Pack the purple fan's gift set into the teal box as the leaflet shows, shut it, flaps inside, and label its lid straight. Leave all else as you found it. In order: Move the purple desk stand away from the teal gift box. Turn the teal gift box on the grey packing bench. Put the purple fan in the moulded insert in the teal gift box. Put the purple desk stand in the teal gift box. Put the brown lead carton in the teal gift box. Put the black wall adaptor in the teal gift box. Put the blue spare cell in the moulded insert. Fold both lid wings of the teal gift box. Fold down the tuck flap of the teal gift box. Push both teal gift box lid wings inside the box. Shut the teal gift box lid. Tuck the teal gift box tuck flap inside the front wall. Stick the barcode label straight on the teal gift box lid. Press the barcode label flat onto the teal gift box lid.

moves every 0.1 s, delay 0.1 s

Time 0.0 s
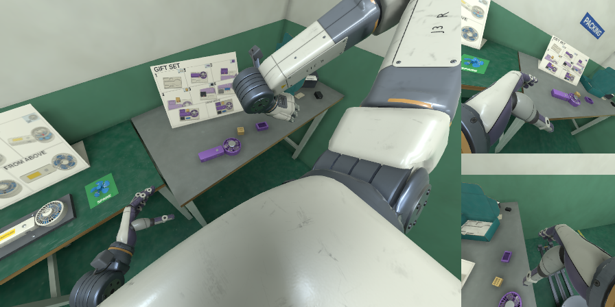C556 R532597353497585553600500506096t515488623i521606624m504606625r487607622l472604602e574513333 L439632287566541563566507425096t515512623i521394624m504394625r487393622l472396602e421622156

hold
R500497500 L500497500
R500491500e500491500 L500491500e500491500
R500482500e500482500 L500482500e500482500
R500474500e500475500 L500474500e500476500
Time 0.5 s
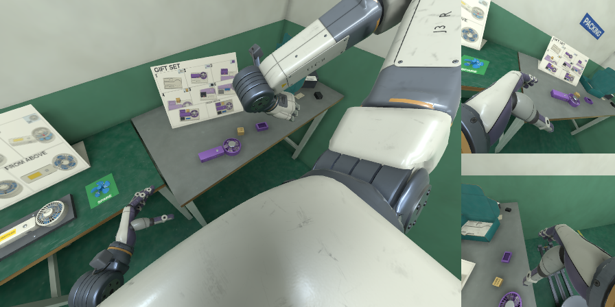C556 R532596353497585552600500506096t515488623i521606624m504606625r487607622l472604602e574514332 L439632287566541563566507425096t515512623i521394624m504394625r487393622l472396602e422623156

R500472500e502474498 L500472500e500476500
R500473500e502475498 L500473500e500477500
R500478500e500478500 L500477500e500477500
R500485500e497481504 L500484500e500477499
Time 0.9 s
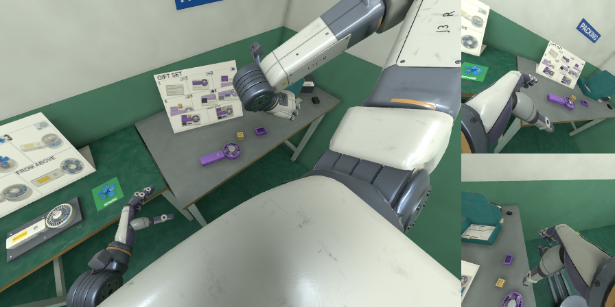C556 R532595354497585552600500506096t515488623i521606624m504606625r487607622l472604602e574514332 L439631287566541563566507425096t515512623i521394624m504394625r487393622l472396602e421623157

R500493500
hold
hold
hold
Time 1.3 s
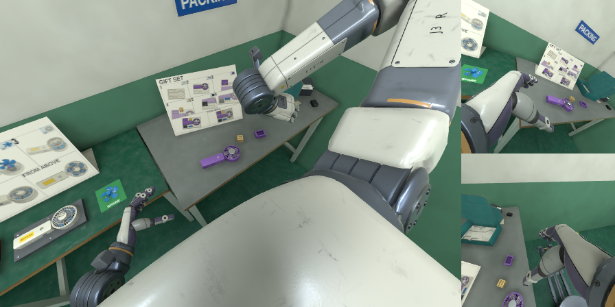C556 R532597353497585552600500506096t515488623i521606624m504606625r487607622l472604602e573514333 L439633287566541563566506425096t515512623i521394624m504394625r487393622l472396602e421622156

hold
hold
R500501500
R500504499499501502500
R500509498497503505500
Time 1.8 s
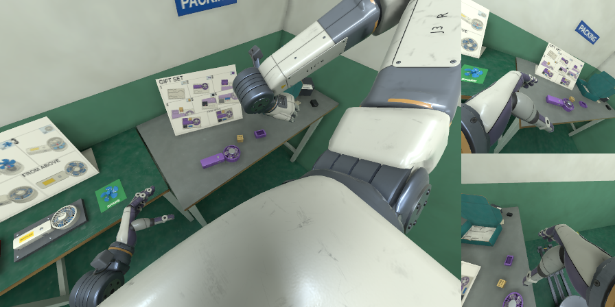C556 R532597353497585552600500506096t515488623i521606624m504606625r487607622l472604602e574514333 L439632287566541563566507425096t515512623i521394624m504394625r487393622l472396602e421622156

R501515496496506509500e511508499
R501521495494508512500e514511498
R499527492493510516500e518516498
R496532490491513519500e523522498
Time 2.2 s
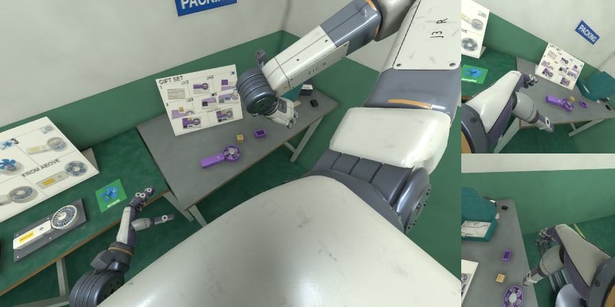C556 R532601352492586550600508501096t515488623i521606624m504606625r487607622l472604602e577517332 L439632287566541563566507425096t515512623i521394624m504394625r487393622l472396602e422622156

R494535487489515522500e526525495
R490538484488518525500e528531494
R486540481487521528500e530536492
R481540479485523530500e532541489
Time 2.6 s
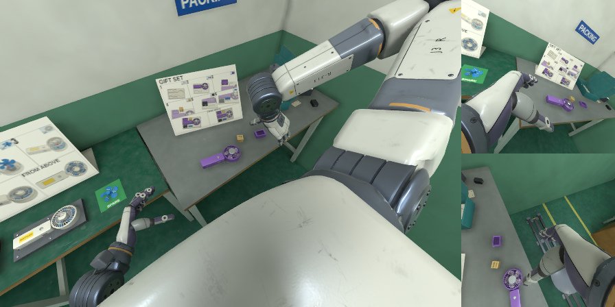C556 R528616347475588541590537477096t515488623i521606624m504606625r487607622l472604602e586526331 L439632287566541563566507425096t515512623i521394624m504394625r487393622l472396602e422622156

R475538478484525532500e531545486
R469536476483528533500e529550484
R464533476481532534500e528554481
R460528477480533535500e524557478
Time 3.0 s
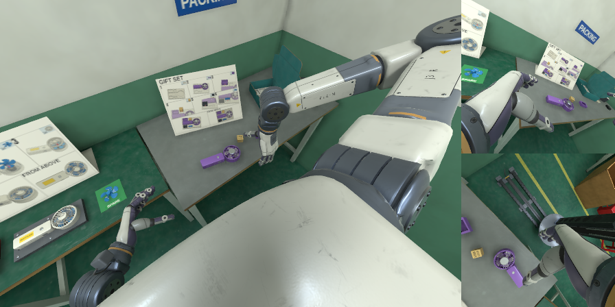C556 R518631338452579537554560441096t515488623i521606624m504606625r487607622l472604602e597543326 L439632287566541563566507425096t515512623i521394624m504394625r487393622l472396602e421622156

R456523479478535536500e521560474
R455517482477536535500e515561472
R454512485476537535500e510561470
R454507488475537535500e505561467
